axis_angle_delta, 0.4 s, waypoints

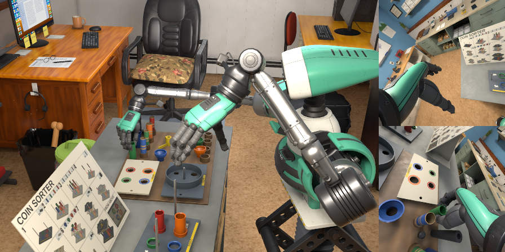R 591 -443 72, -1 0 -100, 57 82 -1, 21, tips 15 29 124, 24 65 126, 7 65 126, -10 40 63, -21 39 57. L 425 331 480, 0 -1 -100, -96 -26 0, 96, tips 15 12 123, 21 -106 124, 4 -106 125, -13 -107 122, -28 -104 102. Base. Camera 548 1185 977, -10 -89 -45, -99 11 1

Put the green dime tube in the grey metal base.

right position: -0.6 5.4 4.0; rotation: -0.14 -0.17 -0.98 0.5; gripper: 0.6; thumb: 0.1 1.1 -0.2; index: 0.0 -0.6 -0.1; middle: -0.1 -0.6 -0.2; ring: 0.0 0.0 -0.5; little: 0.0 0.0 -0.4
left position: 0.0 0.0 0.0
base: 0.0 0.0 0.0
